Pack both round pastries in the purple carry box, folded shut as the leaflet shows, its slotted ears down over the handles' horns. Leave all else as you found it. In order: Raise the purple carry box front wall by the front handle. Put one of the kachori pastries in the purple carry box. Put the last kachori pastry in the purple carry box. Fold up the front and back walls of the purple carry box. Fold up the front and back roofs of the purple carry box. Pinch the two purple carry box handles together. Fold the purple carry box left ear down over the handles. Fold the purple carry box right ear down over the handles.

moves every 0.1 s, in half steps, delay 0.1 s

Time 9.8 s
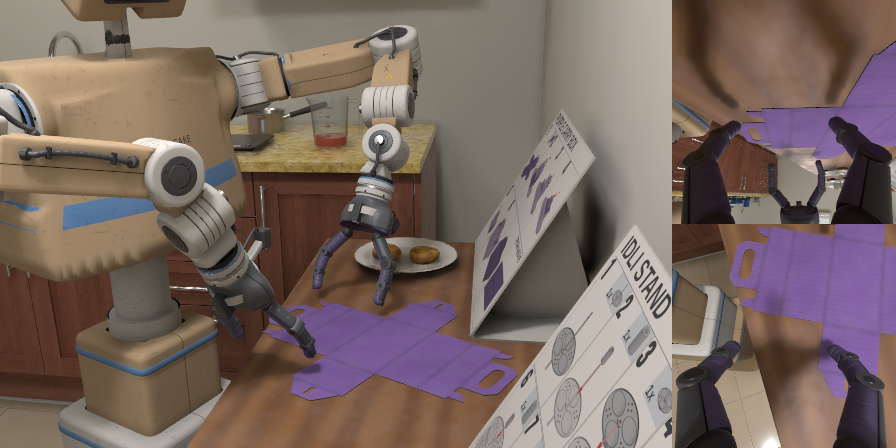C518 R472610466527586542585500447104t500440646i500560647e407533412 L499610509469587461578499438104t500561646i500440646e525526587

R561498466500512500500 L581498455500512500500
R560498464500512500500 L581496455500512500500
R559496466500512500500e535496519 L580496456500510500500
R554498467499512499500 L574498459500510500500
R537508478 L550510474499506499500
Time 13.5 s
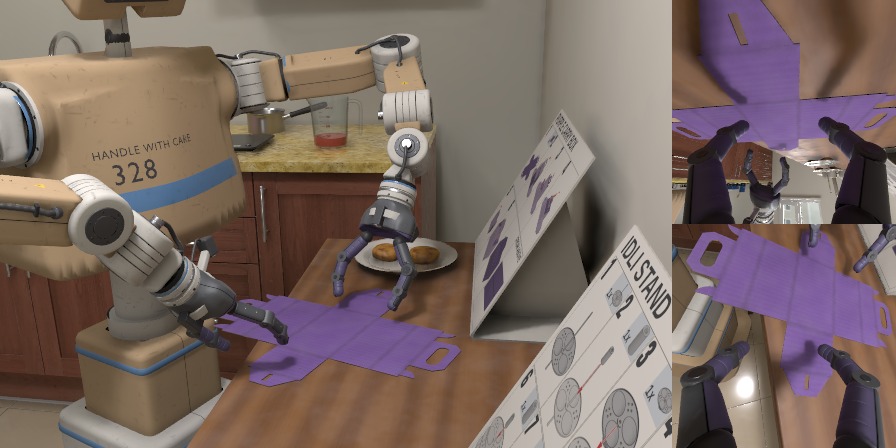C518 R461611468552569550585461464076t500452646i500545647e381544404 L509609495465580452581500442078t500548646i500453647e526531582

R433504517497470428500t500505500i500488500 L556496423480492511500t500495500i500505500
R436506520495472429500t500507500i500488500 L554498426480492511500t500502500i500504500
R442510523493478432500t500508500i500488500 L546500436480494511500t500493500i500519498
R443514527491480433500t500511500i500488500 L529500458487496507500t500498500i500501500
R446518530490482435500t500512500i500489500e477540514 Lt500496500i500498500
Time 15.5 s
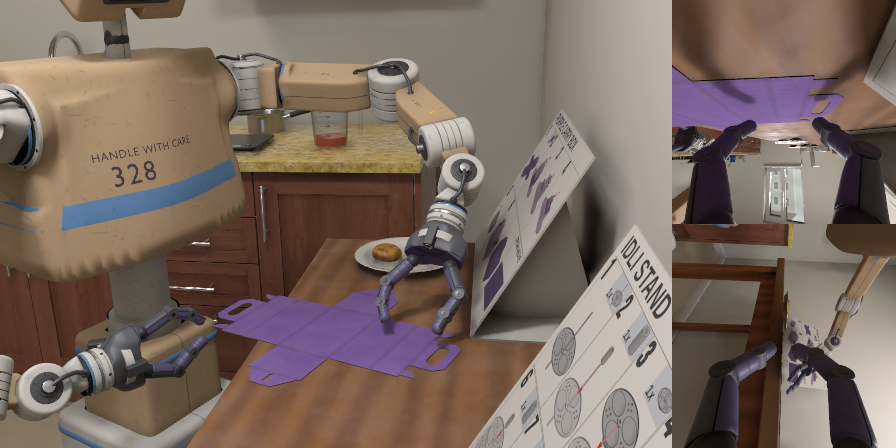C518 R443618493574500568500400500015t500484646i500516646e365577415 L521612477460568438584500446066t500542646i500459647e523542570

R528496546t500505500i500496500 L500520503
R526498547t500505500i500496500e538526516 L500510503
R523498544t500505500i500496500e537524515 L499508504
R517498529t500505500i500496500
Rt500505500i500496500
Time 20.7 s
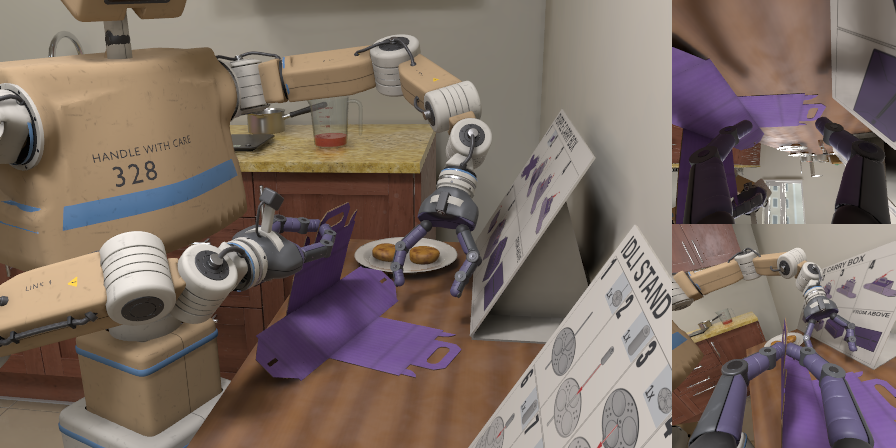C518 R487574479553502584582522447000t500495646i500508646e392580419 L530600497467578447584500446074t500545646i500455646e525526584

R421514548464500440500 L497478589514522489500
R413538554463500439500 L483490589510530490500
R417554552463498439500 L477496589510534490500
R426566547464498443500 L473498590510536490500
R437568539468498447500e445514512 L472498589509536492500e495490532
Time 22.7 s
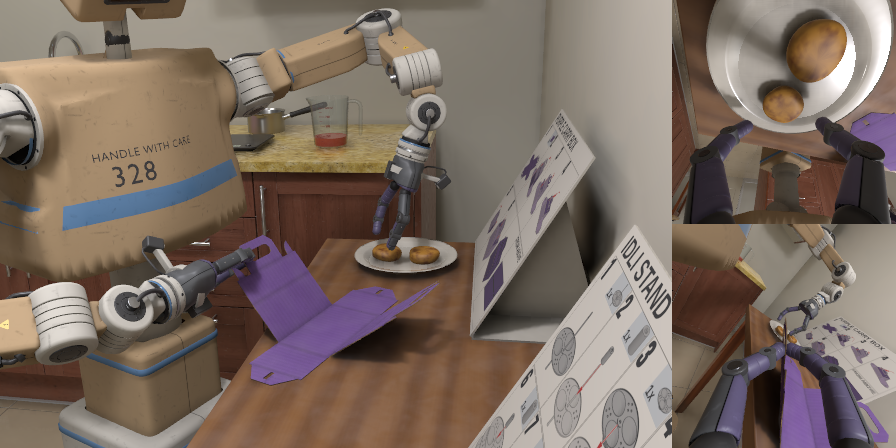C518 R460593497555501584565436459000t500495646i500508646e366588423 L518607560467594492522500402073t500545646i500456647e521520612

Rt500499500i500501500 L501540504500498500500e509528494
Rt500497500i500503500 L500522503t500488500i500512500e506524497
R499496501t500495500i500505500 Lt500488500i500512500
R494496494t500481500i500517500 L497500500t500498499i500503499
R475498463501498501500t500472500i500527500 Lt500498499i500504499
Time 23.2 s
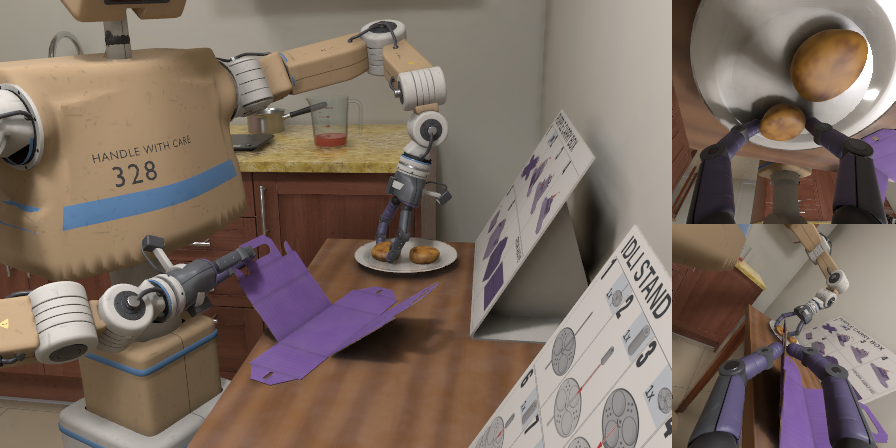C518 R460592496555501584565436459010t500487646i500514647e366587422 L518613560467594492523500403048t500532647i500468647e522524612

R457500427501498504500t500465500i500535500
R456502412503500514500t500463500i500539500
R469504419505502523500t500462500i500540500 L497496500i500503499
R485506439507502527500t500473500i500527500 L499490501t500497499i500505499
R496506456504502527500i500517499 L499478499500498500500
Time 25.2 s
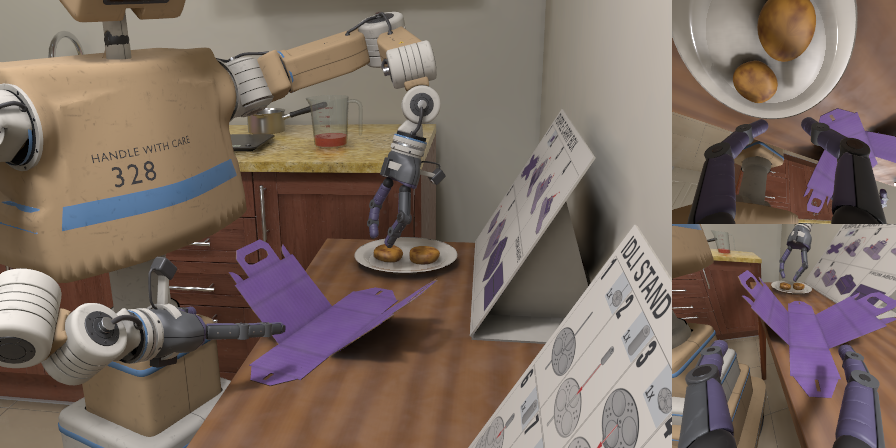C518 R462603463550531581585498448126t500425646i500574647e370574412 L517602551469594487537500407055t500537647i500466647e522520610

R583548508493500510500 L512518550500526500500
R578544508491500506500 L509520541501520501500
R548526506 L504512524501512501500i500498500
R514508503496502501500
hold
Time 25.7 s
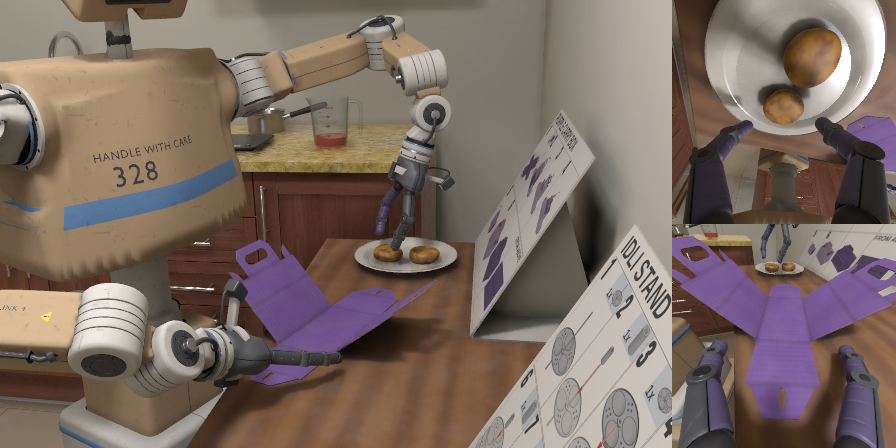C518 R477612464548537579585500448126t500425646i500574647e387576415 L519606559466594492523500403074t500545646i500455646e522522612

hold
hold
L500522500t500497500i500503500
L500542500t500488500i500512500
L499540501t500488500i500512500
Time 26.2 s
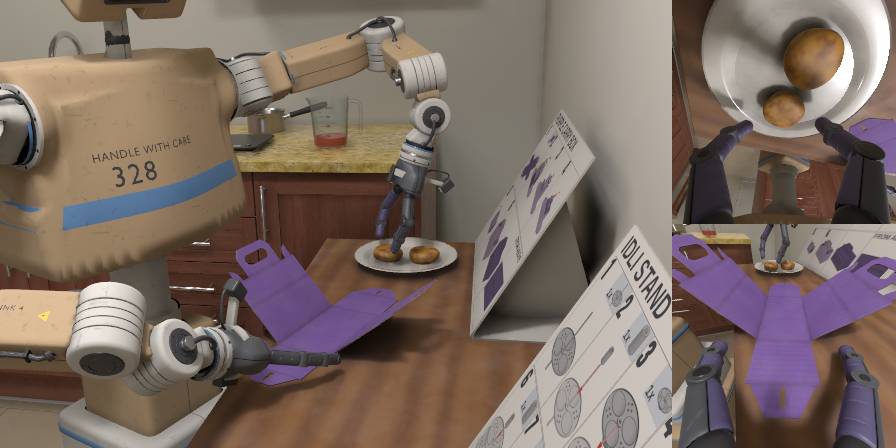C518 R476612464549538579585500447126t500425646i500574647e387576415 L519611559466594493523500403062t500539646i500461646e522524611

L499522501t500488500i500512500
Lt500488500i500512500
Lt500496500i500505500
Lt500498499
Li500505499
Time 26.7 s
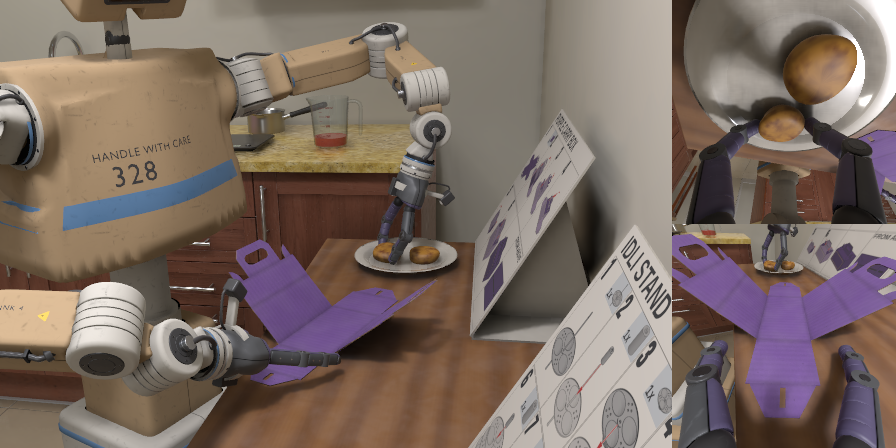C518 R476612464549538579585500447126t500425646i500574647e387576415 L519613559466594492523500403049t500532646i500467647e523525611

Lt500495499i500507499
hold
L497490500
L497478500
L494448491499494499500
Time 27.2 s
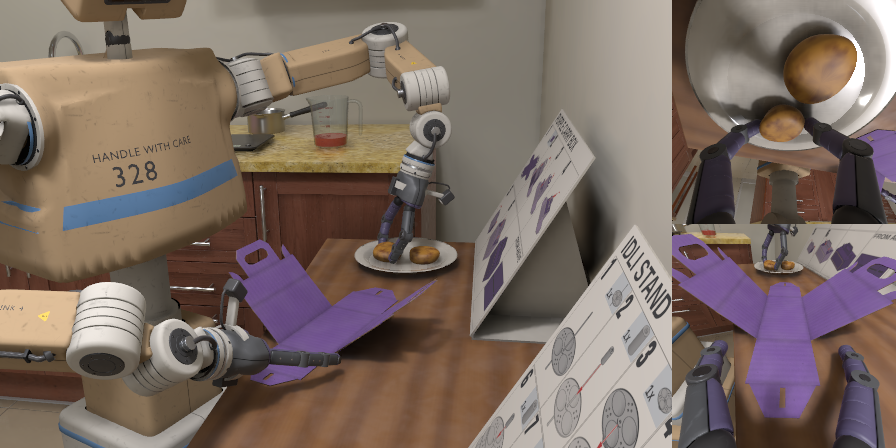C518 R476612464549538579585500447126t500425646i500574647e387576415 L519611559466594492523500403046t500531646i500468647e522525611

L492428477499488499500
L487438457500480500500e497470483
L484468440501472501500e505484470
L480490428501466501500e509496463
L479498420500462500500
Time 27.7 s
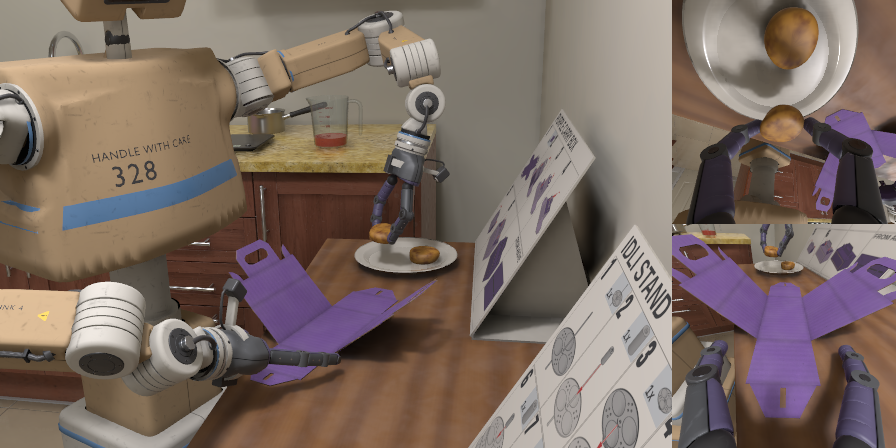C518 R476612464549538579585500447126t500425646i500574647e387576415 L516601547469594486541500409046t500531646i500469647e522520608

L476498418500460500500
L476498418499458499500
L476498418499458499500
L477500416497458500500
L477498416499460501500
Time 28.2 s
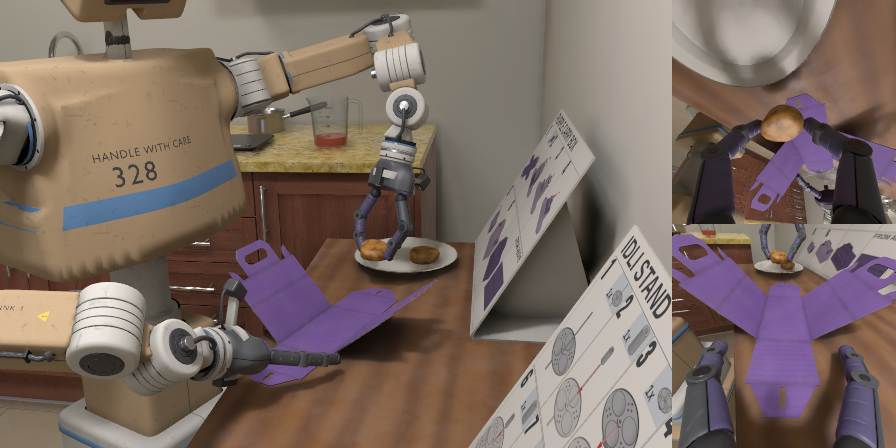C518 R476612464549538579585500447126t500425646i500574647e387576415 L511601525476594476571500429045t500530646i500469647e524522596

L474498419500464500500
L465500415500472500500t500496499i500506499
L455500410499480499500e490498412
L446502407499488499500e483498405
L439502406e475500399
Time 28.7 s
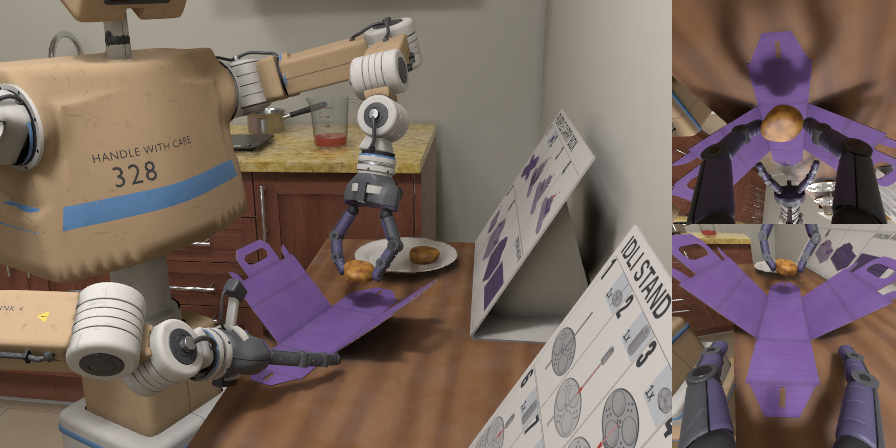C518 R476612464549538579585500447126t500425646i500574647e387576415 L500602500482594472585500447044t500530646i500469647e522522575

L435504407
L439510411
L452534430
L465558450
L481552474
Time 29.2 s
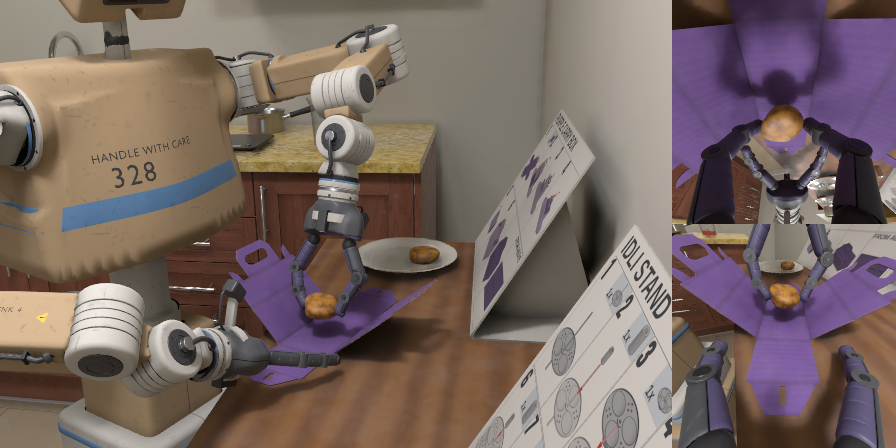C518 R476612464549537579585500447126t500425646i500574647e387576415 L488609482482594472585500447044t500530646i500470647e514527553

L493530493
L501510504
L500502506
hold
hold
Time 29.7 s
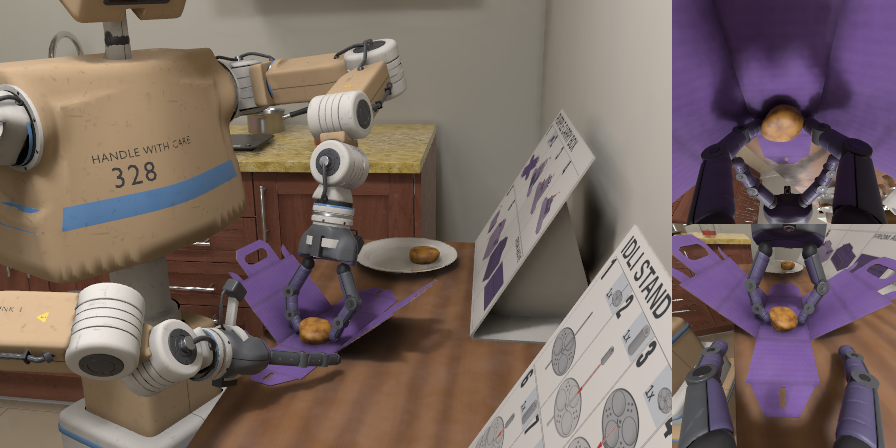C518 R476612464549537579585500447126t500425646i500574647e387576415 L487613481482594471585500447044t500530646i500470647e514530551

hold
hold
hold
R501496504 L501496504
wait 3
Lt500498500i500503500
L499496504t500501500i500500501
L499494504t500502500i500498500
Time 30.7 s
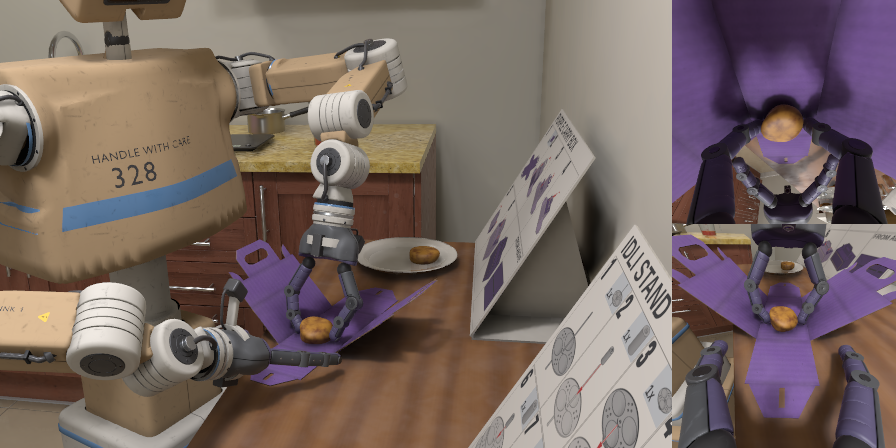C518 R476612464549537579585500447126t500425646i500574647e387576415 L487613481482594471585500447044t500530646i500470647e514530552

L501486504t500504500i500496500
L507454513t500510500i500490499
L515426527t500514500i500487500
L529434553
R500498506 L544462574i500493500e530472574
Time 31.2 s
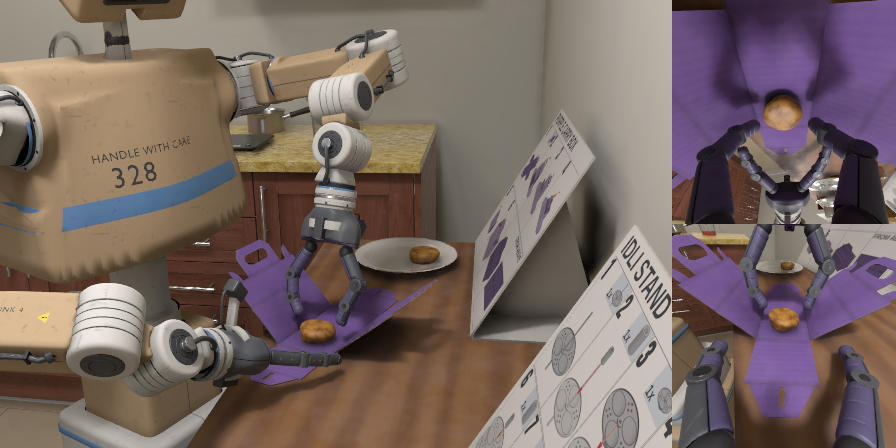C518 R476612464549537579585500447126t500425646i500574647e387576415 L489603484482594471585499447066t500542646i500460647e516523558

R505502511 L554484587
R511508520 L559492596
R515508524 L561494597
R517508529 L561494600
R517502529 L561494600
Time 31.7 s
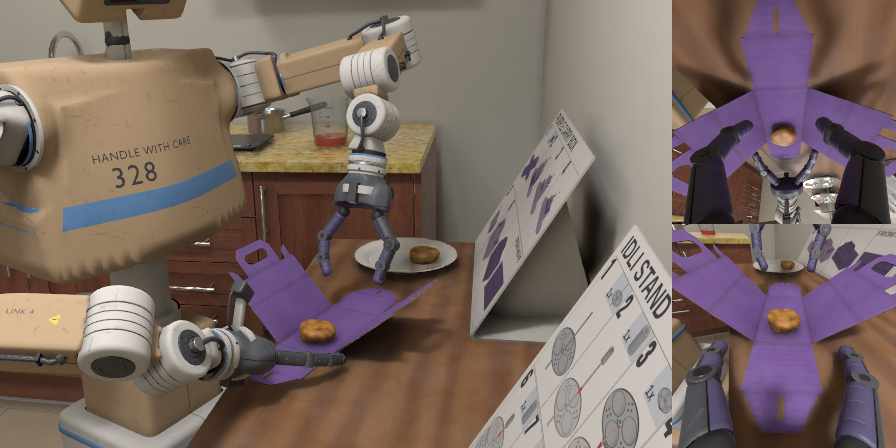C518 R479614467549537579585500447126t500425646i500574647e390578417 L504600507482594470585499447074t500546646i500455647e524521583

R515500530 L558496600e503500592
R515498527 L558496600e497500592
R514498526 L558496600e492502589
R508496517 L558496600e487508582
L556498598e485510573
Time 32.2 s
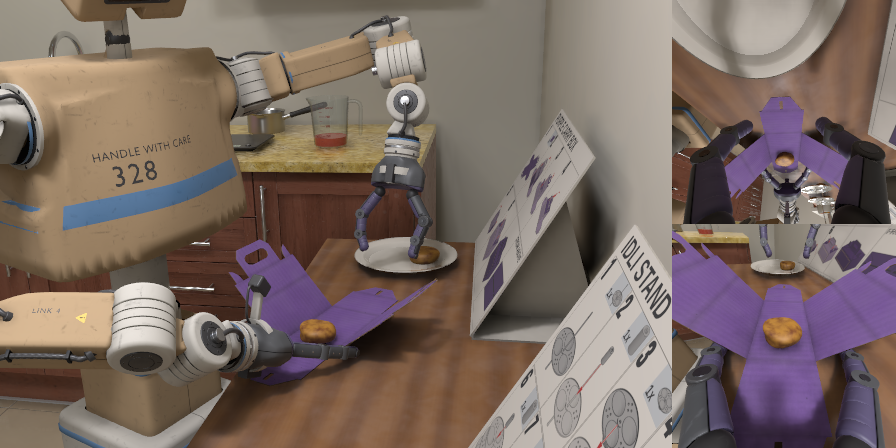C518 R483615474549538579585500447126t500425646i500574647e394580420 L520599532482594471585500447074t500546646i500455647e523522608

R499496501 L556496598e482508565
L552502591e482504553
L544520574500500500500e488514537
L532538553
L517532529
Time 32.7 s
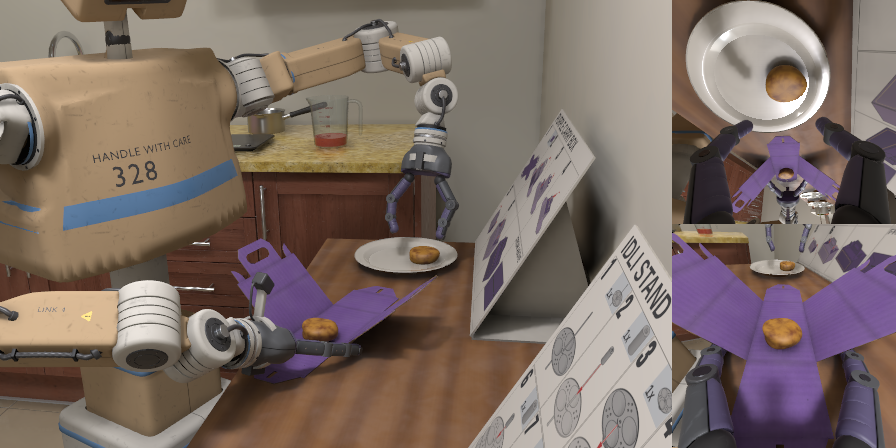C518 R484615475549538579585500447126t500425646i500574647e394580420 L534602554482594470585500447074t500546646i500455647e519526622

L504512510
hold
hold
hold
hold
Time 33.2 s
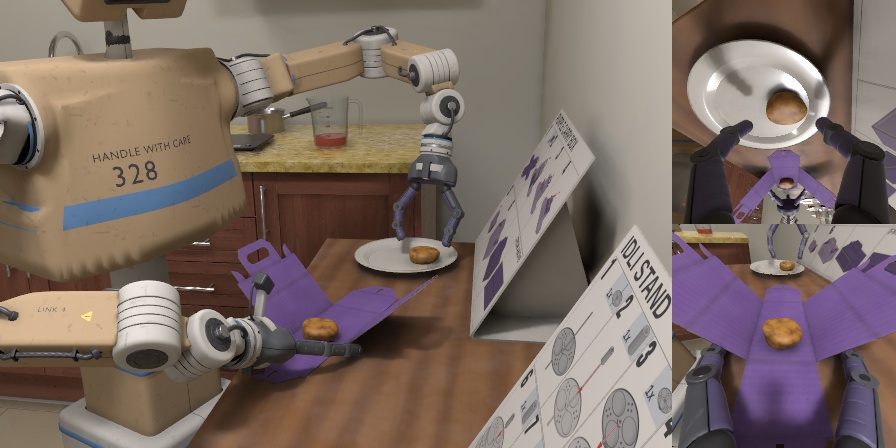C518 R484615475549538579585500447126t500425646i500574647e394580420 L535606556482594471585500447074t500546646i500455647e519527622

L496496499
R496498499 L496496496
L496496496
hold
hold
L497520497500498500500t500498500i500502500
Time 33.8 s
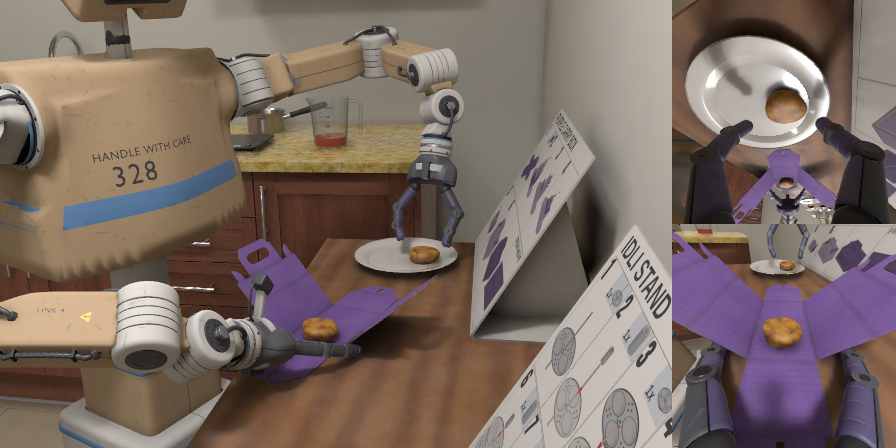C518 R483615474549538579585500447126t500425646i500574647e394580420 L535605556482594471585500447074t500546646i500455647e519527622

L499540493t500488500i500512500
L499538496
L499522499t500488500i500512500
Lt500488500i500512500
Lt500499500i500502499
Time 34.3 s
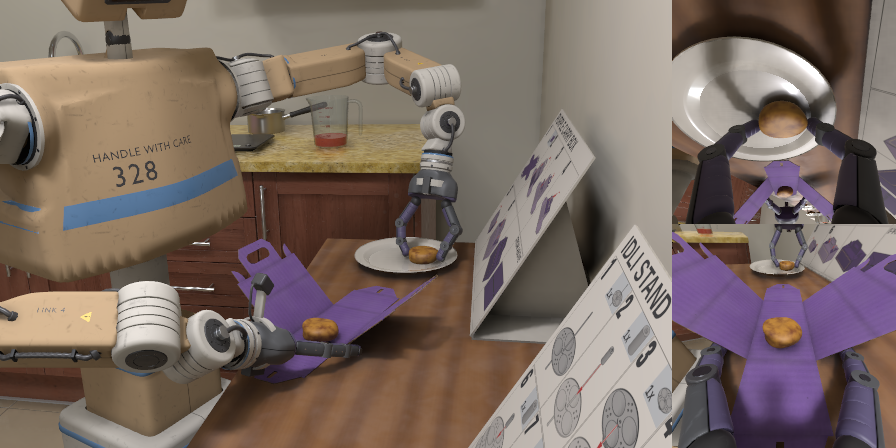C518 R483615474549538579585500447126t500425646i500574647e394580420 L535612555482594470585500448051t500533646i500466647e520530620

Lt500498499i500506498
hold
R497496500 Li500505499
hold
L499490501
L497478500t500497500i500505500
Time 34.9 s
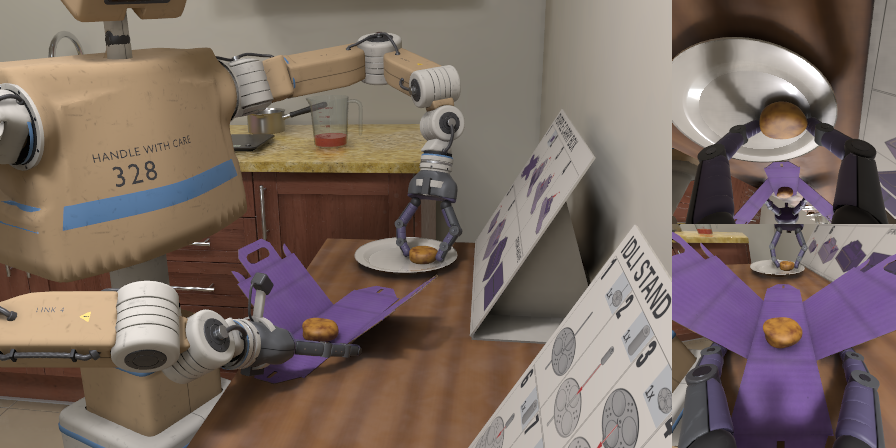C518 R483615474549538579585500447126t500425646i500574647e394580419 L535613555482594470585500448049t500533646i500467646e520530620

L492450491
L485428479
L470438457t500496499
L457468436
L445490417e518484441
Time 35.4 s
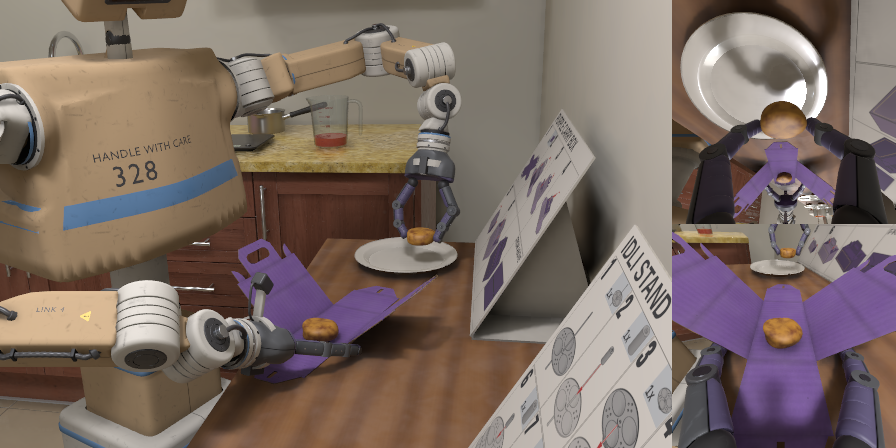C518 R483614474549538579585500447126t500425646i500574647e394580419 L531601549483594470585500448048t500532646i500468647e521525617

L442498411
L439498409500500500500
L438498407
L438498410
L438498407
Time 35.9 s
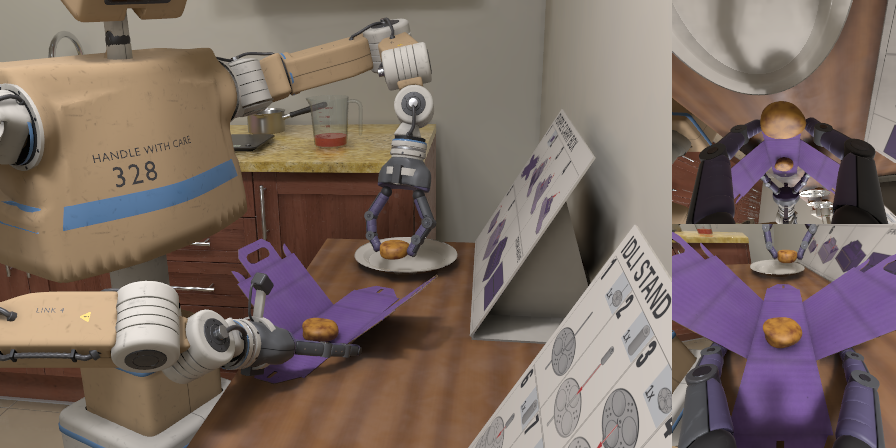C518 R483615474549538579585500447126t500425646i500574647e394580419 L515601524482594471585500448047t500531645i500468647e524523598

L439500409e500494405
L438502410t500497500i500505499
L442506417
L443514421
L454536436
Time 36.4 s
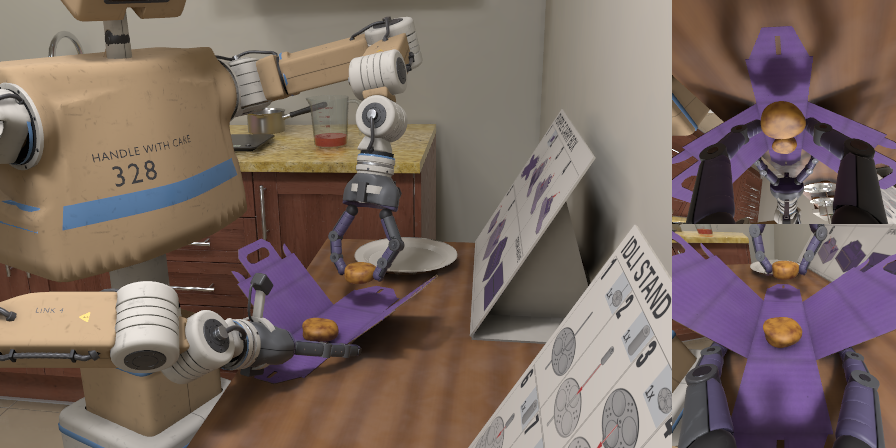C518 R483615474549538579585500447126t500425646i500574647e394580420 L500603502482594471585500448047t500531646i500468646e522523574

L465558453
L482554476
L494530494
L500510503
hold
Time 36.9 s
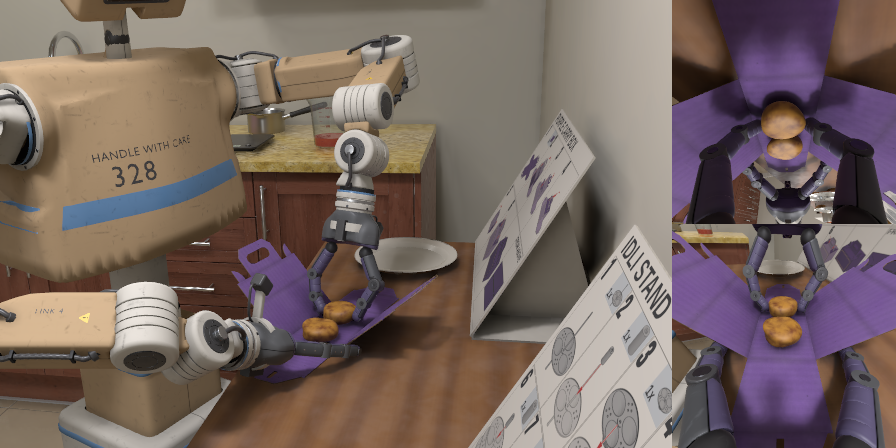C518 R483615474549538579585500447126t500425646i500574647e394580420 L496613495482594471585500448046t500531646i500469646e521530566

hold
R499498501
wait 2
L501498504
R499496504 L500498506
L500498506
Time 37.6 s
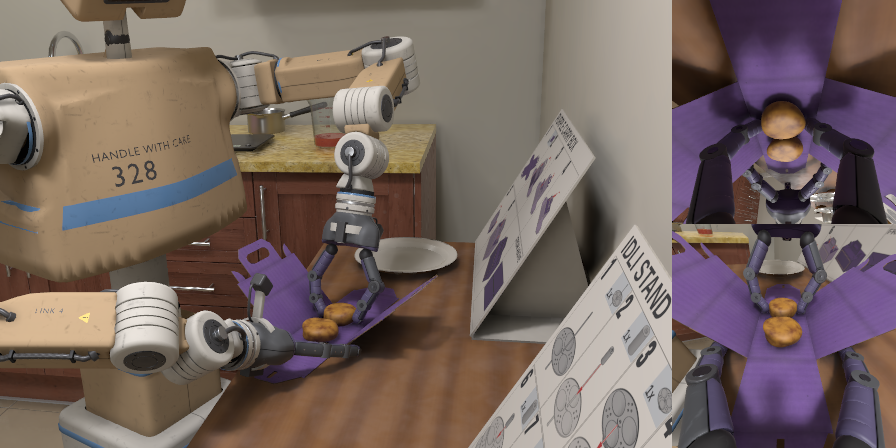C518 R483615474549537579585500447126t500425646i500574647e394580420 L496613495482594471585500448046t500531646i500469646e521530566

hold
R500498503
hold
Lt500498500i500503500
L499496501t500501500i500500501
L499494501t500502500i500498500
